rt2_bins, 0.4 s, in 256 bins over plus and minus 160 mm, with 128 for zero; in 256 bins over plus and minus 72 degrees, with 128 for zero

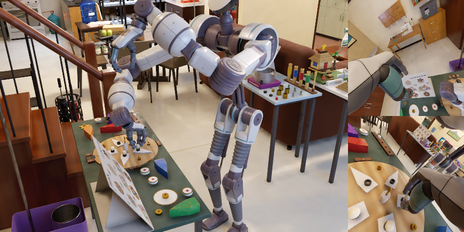R 564 -170 854, 0 0 -100, -97 -24 0, 23, tips 21 36 153, 29 80 155, 6 80 155. L 694 6 1371, -1 0 -100, -100 0 1, 50, tips 22 -23 153, 30 -93 155, 6 -93 154. Camera 1435 1262 1819, -56 -70 -43, -77 64 -3

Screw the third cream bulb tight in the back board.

0 128 128 128 128 128 128 223 128 131 129 128 122 128 128 125 128 128 128 128 128 128 128 146 128 128 128 128 128 128 128 128 128
